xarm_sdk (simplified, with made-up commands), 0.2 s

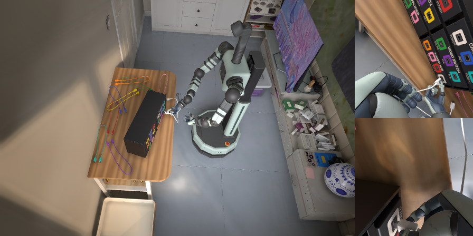R 554 157 44, 94 34 -2, -4 4 -100, 2, tips 12 29 104, 13 49 105, 5 38 54, -8 36 48. L 415 306 219, 27 -95 -18, -43 -29 86, 24, tips 12 -21 104, 18 -58 106, 3 -57 105, -10 -58 102. Base. Camera 634 1269 1658, -8 -54 -83, -100 7 5
right.set_servo_cartesian([553.9, 157.3, 44.3, -91.2, 2.9, -69.9])
right.set_gripper_position(20)
right.move_thumb(11.6, 29.0, 104.2)
right.move_index(13.4, 49.4, 105.4)
right.move_middle(5.2, 37.6, 53.6)
right.move_ring(-8.3, 36.0, 48.1)
left.set_servo_cartesian([415.3, 305.8, 218.9, 102.2, -28.9, 9.9])
left.set_gripper_position(249)
left.move_thumb(12.4, -21.4, 104.1)
left.move_index(17.6, -57.9, 105.6)
left.move_middle(3.5, -57.3, 105.0)
left.move_ring(-10.4, -57.8, 102.2)
base.move(0.0, 0.0, 0.0)

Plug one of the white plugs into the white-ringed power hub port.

right.set_servo_cartesian([556.8, 155.5, 44.8, -93.8, -0.1, -70.5])
right.set_gripper_position(0)
right.move_thumb(13.6, 39.0, 101.2)
right.move_index(15.4, 38.4, 101.4)
right.move_middle(5.7, 37.7, 53.6)
right.move_ring(-8.3, 35.7, 47.6)
left.set_servo_cartesian([415.9, 305.5, 218.8, 102.2, -28.9, 9.8])
left.set_gripper_position(248)
left.move_thumb(12.6, -21.1, 104.1)
left.move_index(17.6, -57.8, 105.6)
left.move_middle(3.5, -57.5, 105.1)
base.move(0.1, 0.0, 0.0)
